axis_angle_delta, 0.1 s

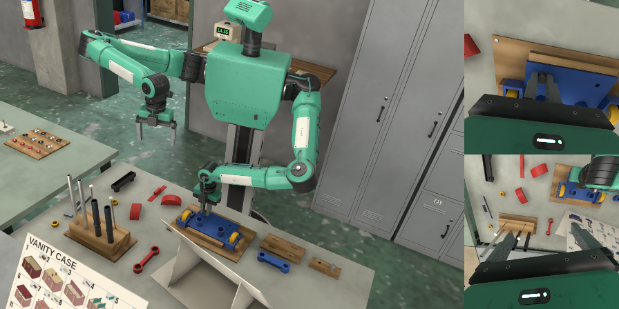R 485 -222 422, 0 0 -100, -10 99 0, 110. L 389 -45 53, 0 -1 -100, 21 98 -1, 16. Base. Camera 1537 269 1141, -82 -16 -55, -26 96 10

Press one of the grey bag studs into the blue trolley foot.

right position: 0.0 0.0 0.0
left position: 0.0 0.0 0.1; rotation: 0.58 -0.81 0.08 0.2; gripper: 0.0
base: 0.0 0.0 0.0
